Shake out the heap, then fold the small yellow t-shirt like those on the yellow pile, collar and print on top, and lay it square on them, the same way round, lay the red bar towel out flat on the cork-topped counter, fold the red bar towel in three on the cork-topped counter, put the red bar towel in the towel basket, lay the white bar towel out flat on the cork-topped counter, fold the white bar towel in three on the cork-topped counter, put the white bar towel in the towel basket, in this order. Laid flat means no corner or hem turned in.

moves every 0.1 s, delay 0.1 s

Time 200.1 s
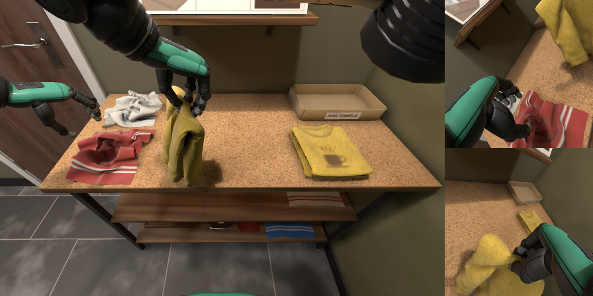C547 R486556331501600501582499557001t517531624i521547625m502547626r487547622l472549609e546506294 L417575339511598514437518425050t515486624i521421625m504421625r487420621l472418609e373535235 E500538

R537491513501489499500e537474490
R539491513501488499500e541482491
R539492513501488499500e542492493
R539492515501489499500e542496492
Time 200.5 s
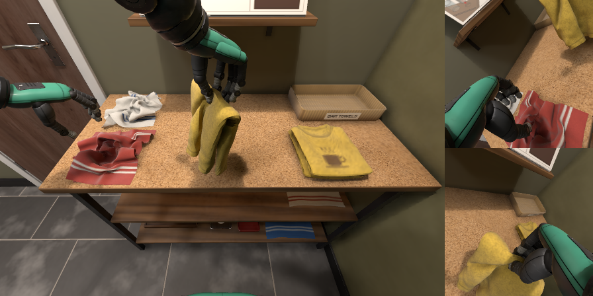C547 R502552337502600502571497570001t518531624i521548625m502547626r487547622l472549609e564498291 L417575339511598514437518425050t515486624i521421625m504421625r487420621l472418609e373535235 E500538

R539493515501489499500 L500499500
R539494515501488499500
R539496515501488499500
R539497515501488499500
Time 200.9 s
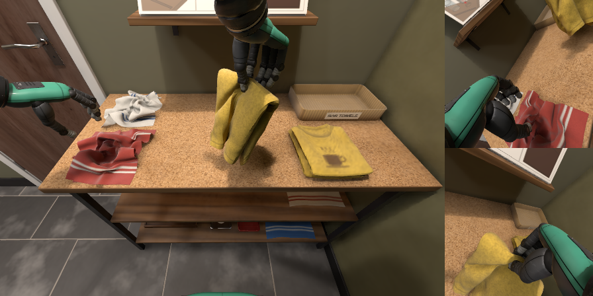C547 R519550344503600504558495582000t518532624i521548625m502547626r487547622l472549609e581499286 L417575339511598514437518425050t515486624i521421625m504421625r487420621l472418609e373535235 E500538

R539497515501488499500
R540498515501488499500m503491494
R540498515502488500500
R540498516502488500500
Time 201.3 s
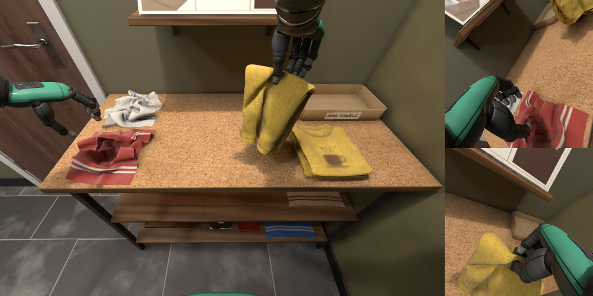C547 R536549351503600506541493591000t518532624i521548625m502546625r487547622l472549609e598504279 L417575339511598514437518425050t515486624i521421625m504421625r487420621l472418609e373535235 E500538

R540498516501488499500
R539499515501488499500
R539499515502489500500e524512480
R539499515502489500500e521510480
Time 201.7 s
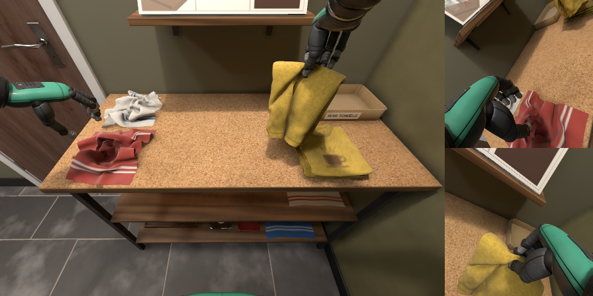C547 R551549357503600508526492596000t519532624i521548625m503546625r487547622l472549609e607509274 L417575339511598514437518425050t515486624i521421625m504421625r487420621l472418609e372535235 E500538

R539498515502490500500
R539500517502490500500
R538501518502491500500
R536502520502492500500
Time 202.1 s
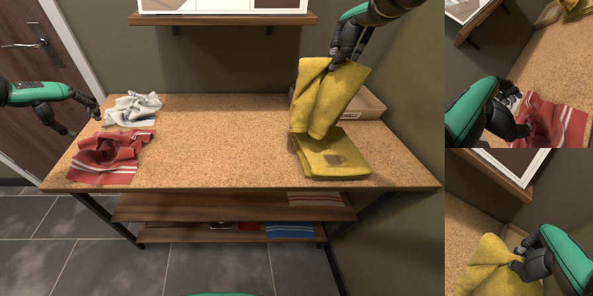C547 R568549364501599511511489599000t519533624i521548625m503546625r487547622l472549609e614514267 L416575339511598514437518425050t515486624i521421625m504421625r487420621l472418609e372535235 E500538

R534503522502493500500
R527502519502494500500
R519502513502496500500
R510501506
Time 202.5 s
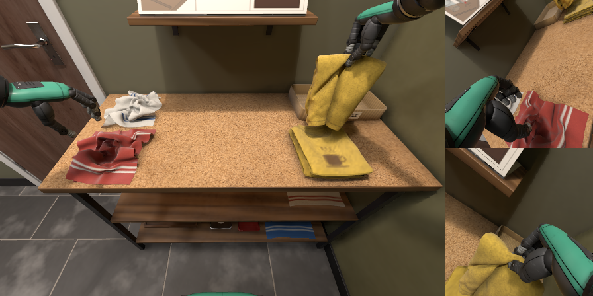C547 R581550373500599513501487599000t519533624i521548625m503546625r487547622l472549609e616518266 L416575338511598514437517425050t515486624i521421625m504421625r487420621l472418609e372535235 E500538

R503499502
hold
hold
hold
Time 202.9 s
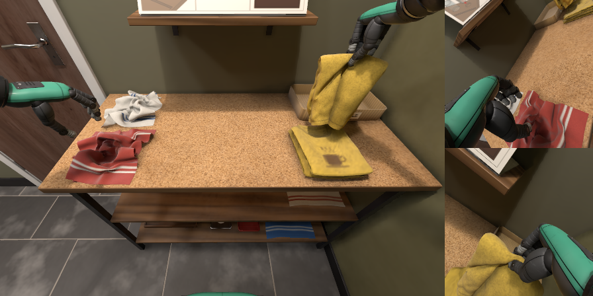C547 R582550374500599514501486599000t519533624i521548625m503546625r487547622l472549609e616519266 L417575338511598514437517425050t515486624i521421625m504421625r487420621l472418609e373535235 E500538

R500500499500499500500
hold
R500499500
R500499500e499496500
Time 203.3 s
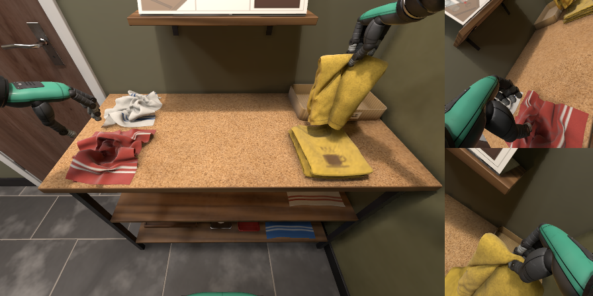C547 R582550374500599514500486599000t519533624i521548625m503546625r487547622l472549609e616519266 L416575338511598514437517425050t515486624i521421625m504421625r487420621l472418609e372535235 E500538

hold
hold
hold
hold
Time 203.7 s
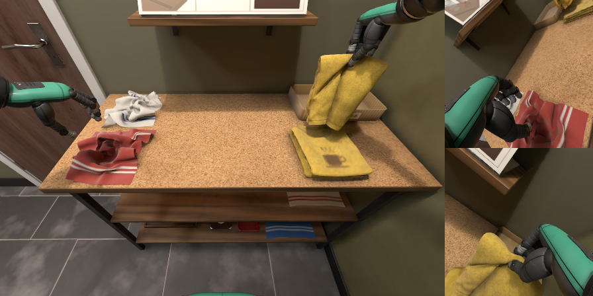C547 R582550374500599514500486599000t519533624i521548625m503546625r487547622l472549609e616518266 L417575339511598514437517425050t515486624i521421625m504421625r487420621l472418609e372535235 E500538

hold
hold
hold
hold
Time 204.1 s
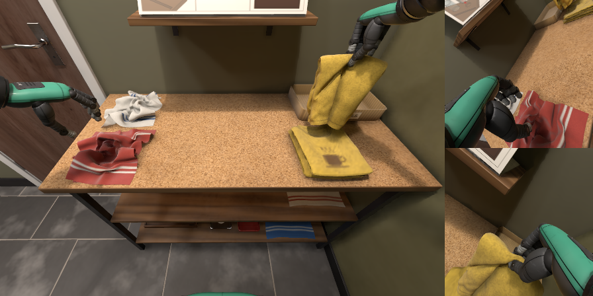C547 R582550374500599514500486599000t519533624i521548625m503546625r487547622l472549609e616518266 L417575339511598514437517425050t515486624i521421625m504421625r487420621l472418609e372535235 E500538

hold
hold
hold
hold
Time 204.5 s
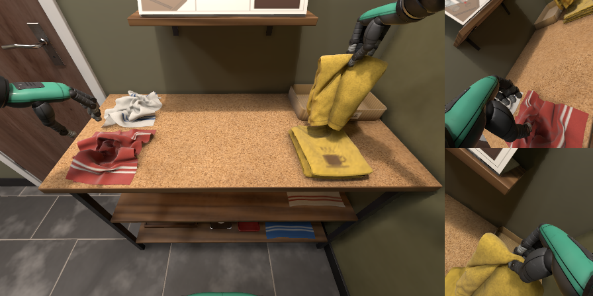C547 R582550374500599514500486599000t519533624i521548625m503546625r487547622l472549609e616518266 L417575339511598514437517425050t515486624i521421625m504421625r487420621l472418609e372535235 E500538

hold
hold
hold
hold
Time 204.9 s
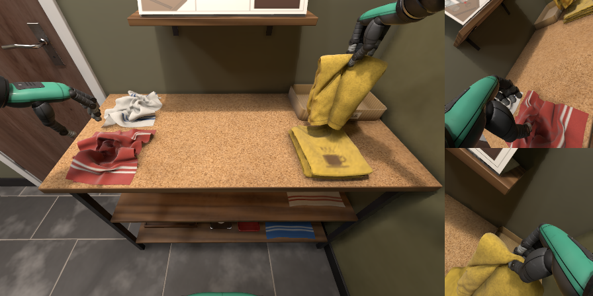C547 R582550374500599514500486599000t519533624i521548625m503546625r487547622l472549609e616518266 L417575339511598514437517425050t515486624i521421625m504421625r487420621l472418609e372535235 E500538

hold
hold
hold
hold
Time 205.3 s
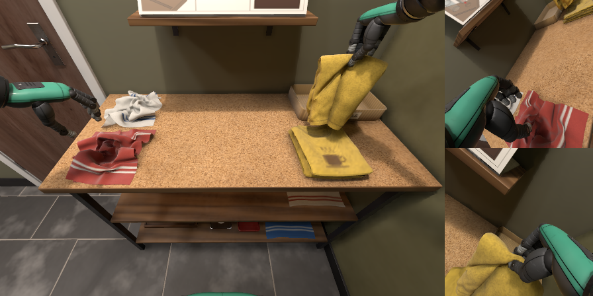C547 R582550374500599514500486599000t519533624i521548625m503546625r487547622l472549609e616518266 L417575339511598514437517425050t515486624i521421625m504421625r487420621l472418609e372535235 E500538

hold
hold
hold
hold
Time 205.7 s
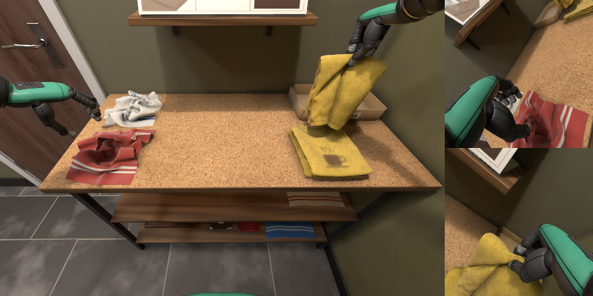C547 R582550374500599514500486599000t519533624i521548625m503546625r487547622l472549609e616518266 L417575339511598514437517425050t515486624i521421625m504421625r487420621l472418609e372535235 E500538

hold
R500500501502500500500
R500500503505499500500
R500501505508499500500
R500502506509499500500
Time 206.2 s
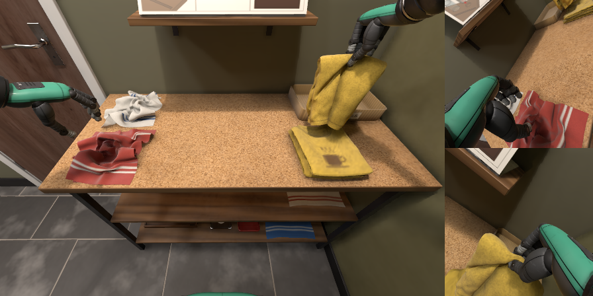C547 R582550375500599517499483599000t519533624i521548625m503546625r487547622l472549609e617519265 L417575339511598514437517425050t515486624i521421625m504421625r487420621l472418609e373535235 E500538

R501503506510499500500
R500503506510499500500
R501504505510499500500
R501504504510499500500
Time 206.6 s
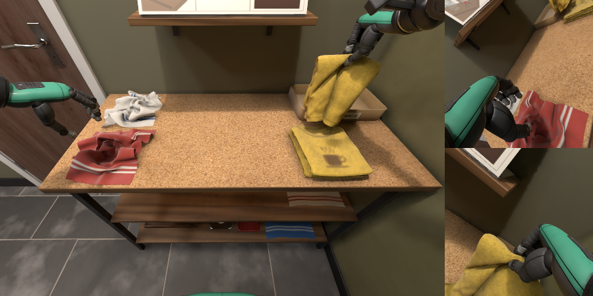C547 R582552379499595533498467595000t519533624i521549625m503546625r487547622l472549609e619523262 L417575339511598514437517425050t515486624i521421625m504421625r487420621l472418609e373535235 E500538

R501505503510499500500
R501505502510499500500
R500505501510499501500
R501507501510500501500
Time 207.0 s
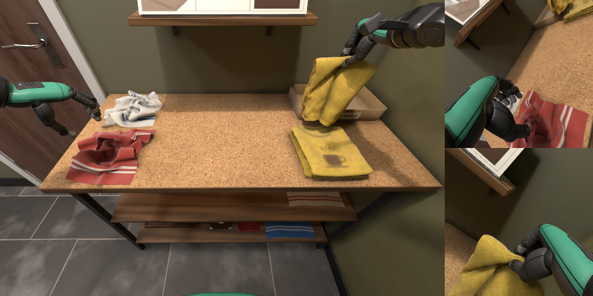C547 R583554381498589546496454589000t519533624i521549625m503546625r487547622l472549609e622526259 L417575339511598514437517425050t515486624i521421625m504421625r487420621l472418609e372535235 E500538

R501508501510500500500
R500508501510499500500
R500506501508500500500
R500505500505500500500
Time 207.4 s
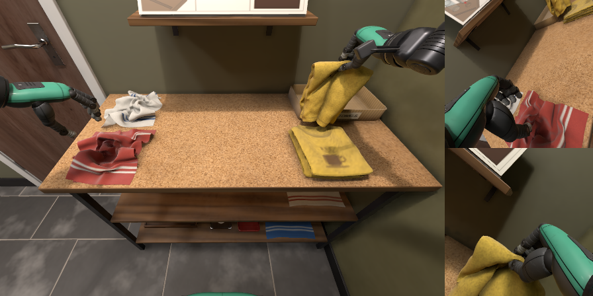C547 R582557381497581558496442581000t519533624i521549625m503546625r487547622l472549609e623530257 L417575339511598514437517425050t515486624i521421625m504421625r487420621l472418609e372535235 E500538

R500502499503500500500
hold
hold
hold
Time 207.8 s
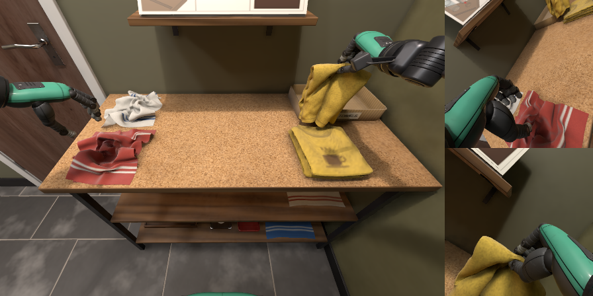C547 R582558381497579561496439579000t519533624i521549625m503546625r487547622l472549609e623531256 L417575339511598514437517425050t515486624i521421625m504421625r487420621l472418609e372535235 E500538

hold
hold
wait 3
R500505501502500500500
R500510502504500500500
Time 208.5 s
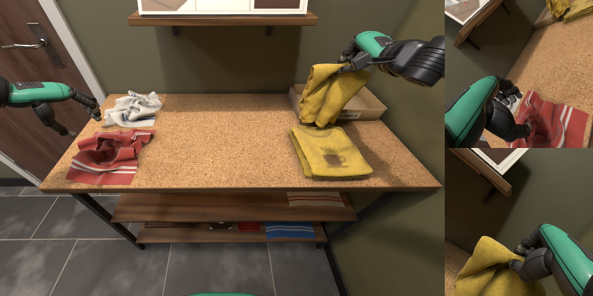C547 R582558382497578562496438578000t519533624i521549625m503546625r487547622l472549609e623532256 L417575339511598514437517425050t515486624i521421625m504421625r487420621l472418609e373535235 E500538

R500514502505500501500
R500516500505500501500
R501516495505500500500
R501512490504500500500
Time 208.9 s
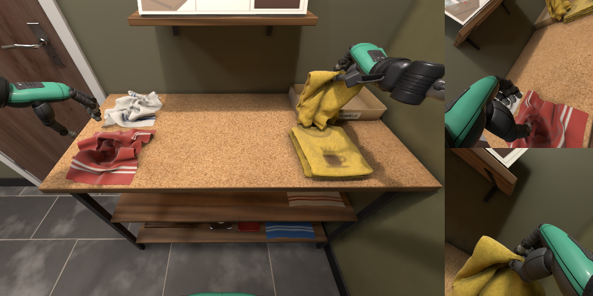C547 R582565381497574567497433574000t519533624i521549625m503546625r487547622l472549609e624536256 L417575339511598513437517425050t515486624i521421625m504421625r487420621l472418609e372535235 E500538

R500510484504500500500
R500510480503500500500
R500509481503500500500
R500509482
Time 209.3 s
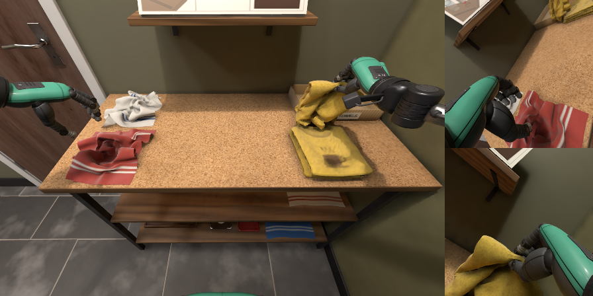C547 R583569375497571570497429571000t519534624i521549625m503546625r487547622l472549609e626538251 L417575339511598514437517425050t515486624i521421625m504421625r487420621l472418609e373535235 E500538

R500508482502500500500
R500507482502501500500
R500508482502501500500
R500508482502501500500
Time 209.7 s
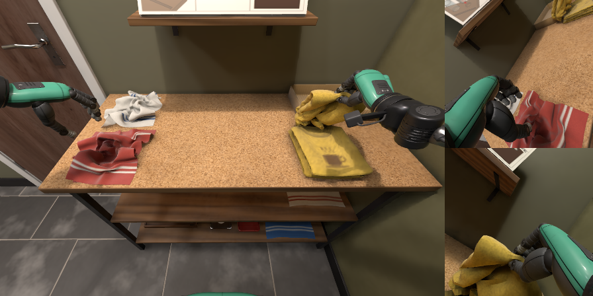C547 R582573366497568573498427568000t519534624i521549625m503546625r487547622l472549609e628539243 L417575339511598514437517425050t515486624i521421625m504421625r487420621l472418609e373535235 E500538

R500508483502500500500
R500508483
R500509483501500500500
R500510483502500500500
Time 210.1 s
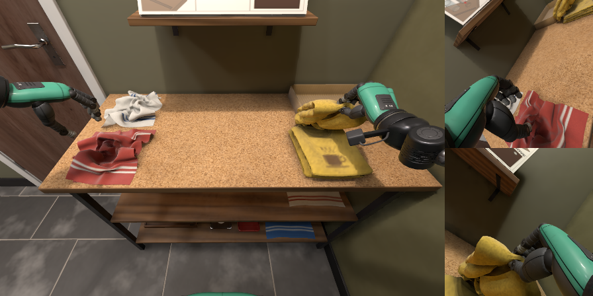C547 R582576360497567574498426567000t519534624i521549625m503546625r487547622l472549609e628539239 L417575339511598514437517425050t515486624i521421625m504421625r487420621l472418609e372535235 E500538

R499511484502500500500
R499511484
R500511484501500500500
R500511485
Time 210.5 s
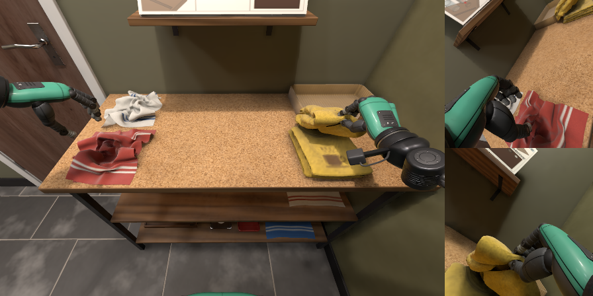C547 R582581352497565576498424565000t519534624i521549625m503546625r487547622l472549609e629538233 L417575339511598514437517425050t515486624i521421625m504421625r487420621l472418609e373535235 E500538

R500512485
R501512484
R500511484
R500511485
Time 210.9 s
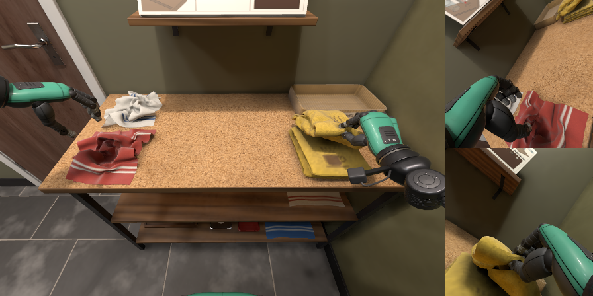C547 R582586345497565576498424565000t519534624i521549625m503546625r487547622l472549609e629538230 L417575339511598514437517425050t515486624i521421625m504421625r487420621l472418609e372535235 E500538

R500511485
R500512486
R501510488
R500507491
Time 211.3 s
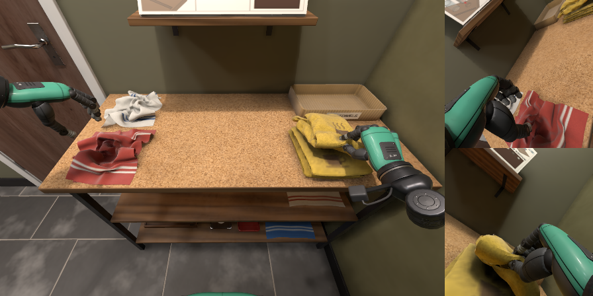C547 R582591339497565576498424565000t519534624i521549625m503546625r487547622l472549609e629537228 L417575339511598514437517425050t515486624i521421625m504421625r487420621l472418609e373535235 E500538

hold
R500501499
hold
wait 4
R500500497
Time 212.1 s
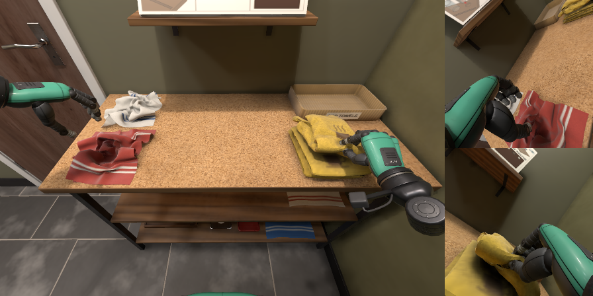C547 R583592338497565576498424565000t519534624i521549625m503546625r487547622l472549609e629537227 L417575339511598514437517425050t515486624i521421625m504421625r487420621l472418609e372535235 E500538

R499502494
R498504492
R498505490
R498506489e500502494 Le499500500
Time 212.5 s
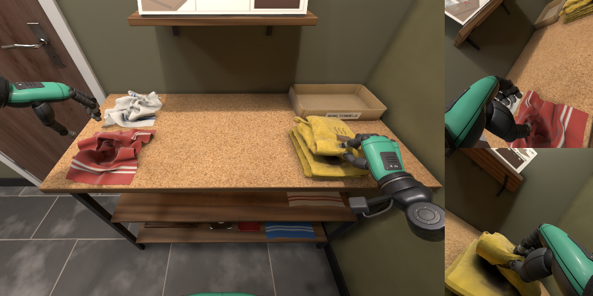C547 R582594335497565576498424565000t519534624i521549625m503546625r487547622l472549609e629537226 L417575339511598514437517425050t515486624i521421625m504421625r487420621l472418609e372535235 E500538

R498506489
R498506490
R499508490
R499508491
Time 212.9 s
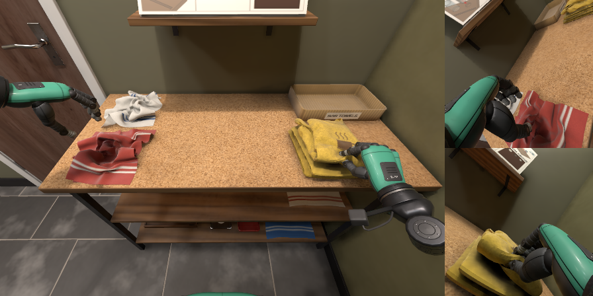C547 R581596331497565576498424565000t519534624i521549625m503546625r487547622l472549609e629537224 L417575339511598514437517425050t515486624i521421625m504421625r487420621l472418609e372535235 E500538

R499508491
R499507492500500499500
R500505495
R500503497
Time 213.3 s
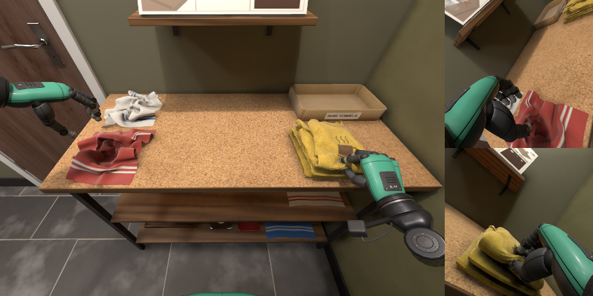C547 R581599327498564577498423564000t519534624i521549625m502547625r487547622l472549609e629537224 L417575339511598514437517425050t515486624i521421625m504421625r487420621l472418609e373535235 E500538

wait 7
Rt500530487
Rt499524491i498488494m502496497r499505501l499504501
Rt497505498i500506500m501511500r499517502l497514501
Rt496488501i500520501m500525502r498525500l499523500
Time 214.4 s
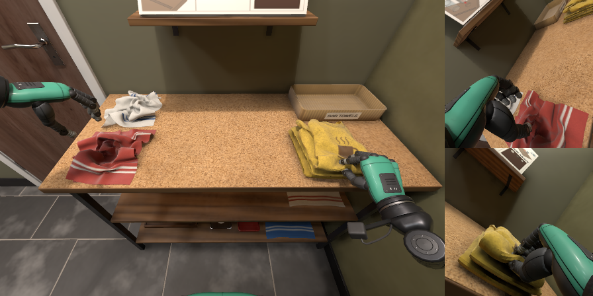C547 R581599327498564576498423564000t519534624i521550625m502548625r487548622l472550610e629537224 L417575339511598514437517425050t515486624i521421625m504421625r487420621l472418609e373535235 E500538

Rt497483501i501523500m501524500r501518500l501518500
Rt498481501i500520499m502517499r502508499l502512499
R500500500t498485500i500509499m501506499r501506499l502507499
Rt498486500i500502500r500504499
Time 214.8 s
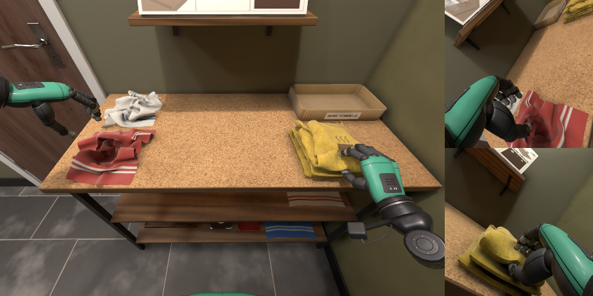C547 R581599327498564576498423564034t516525623i521574625m504574625r488571622l472573610e629537224 L417575339511598514437517425050t515486624i521421625m504421625r487420621l472418609e373535235 E500538

Rt499486500
Rt499487501
R500501499
R500500498t499489502
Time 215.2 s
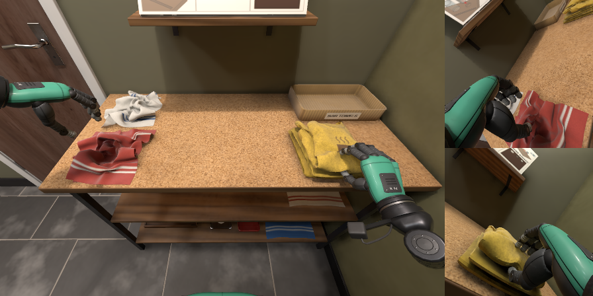C547 R581599327498564577498423564040t515520623i521575626m504574626r487575621l473577609e629537224 L417575339511598514437517425050t515486624i521421625m504421625r487420621l472418609e373535235 E500538

R500500498
R501499496499499500500t500490501
R501499495498498500500i500499500l500499500
R501496494497496500500t501509499i500496499m500498499r500494500l500494500
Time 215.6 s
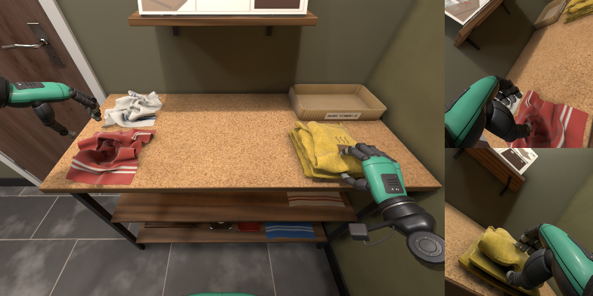C547 R581599325497565576497424565049t514510625i521575626m504575626r487575621l473577609e629536222 L417575339511598514437517425050t515486624i521421625m504421625r487420621l472418609e373535235 E500538

R501493493495494500500t502523497i500491498m500495498
R503490493492492499500t501504500i500501500m500501500r500502500l500502500
R504488494489491499500t500499501m500502501r500505500
R506485497488491499500
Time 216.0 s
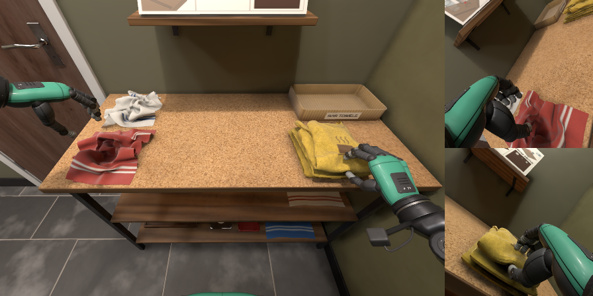C547 R582596322491572568490431572035t515522624i521571625m504573625r487572621l472574609e628531212 L417575339511598514437517425050t515486624i521421625m504421625r487420621l472418609e373535235 E500538

R508481501487490498500
R510478503486489497500
R510476505487490496500
R509477507488491496500
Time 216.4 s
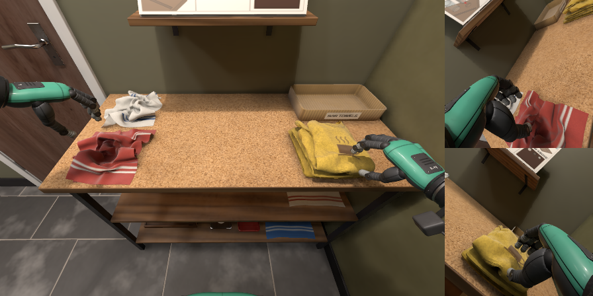C547 R585588322485585551476447581040t515519625i521574625m504574625r487575621l472577609e625521208 L416575339511598514437517425050t515486624i521421625m504421625r487420621l472418609e372535235 E500538

R508479509489492497500
R505485507493495498500
hold
hold
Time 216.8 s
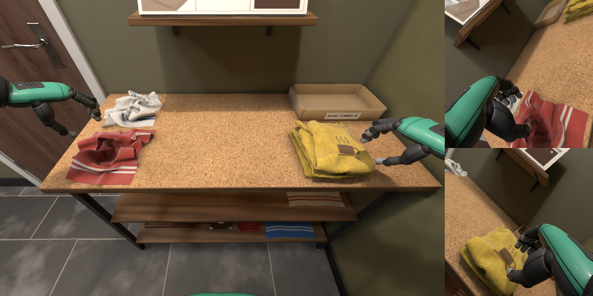C547 R588582324485592537466460585040t515519625i521574625m504574625r487575621l472577609e624511213 L417575339511598514437517425050t515486624i521421625m504421625r487420621l472418609e373535235 E500538

hold
hold
Rt509505500i501508500m500503501
Rt535522495i502528498m500516503r500509501l499502500
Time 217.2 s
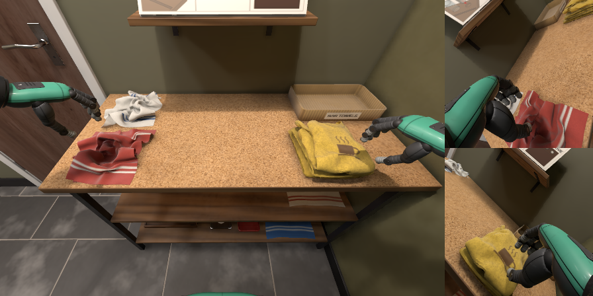C547 R588582324485591537466460585040t515519625i521574625m504574625r487575621l472577609e624511213 L417575339511598514437517425050t515486624i521421625m504421625r487420621l472418609e372535235 E500538

Rt551543481i504551486m500549497r498528501l496512498
Rt542559464i505555475m500566482r497548492l492525492
Rt508563455i503535479r496555478l490535484
Rt488546466m501531478r497539477l492532480
